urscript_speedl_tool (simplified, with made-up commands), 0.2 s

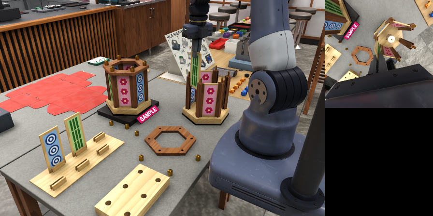R 133 326 1011, 0 100 1, 87 0 49, 3. Base. Camera 628, 0 49 87, 100 1 0

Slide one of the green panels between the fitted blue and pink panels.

speedl(in_tool([0.001, -0.002, 0.169, 0.00, 0.00, 0.00]), a=5)
rq_move(255)
set_base([0.000, 0.000, 0.00])
